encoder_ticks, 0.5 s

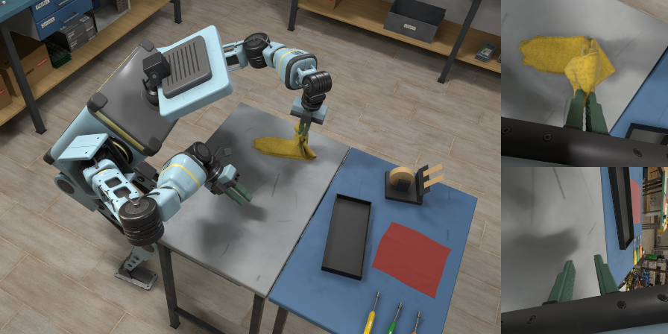R joints 152 40 -106 137 -127 84 12, 515 -140 898, 77 0 -63, 63 0 77, 30. L joints 150 21 -99 63 -67 102 -48, 619 163 959, -6 -1 -100, 100 -1 -6, 6. Torso joints 244. Base. Camera 757 -1000 2061, -17 64 -75, 94 32 6
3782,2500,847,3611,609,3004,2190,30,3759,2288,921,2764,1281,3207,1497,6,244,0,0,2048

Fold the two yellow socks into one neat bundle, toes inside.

3782,2499,848,3610,610,3004,2190,30,3752,2355,927,2897,1335,3223,1626,4,244,0,0,2048
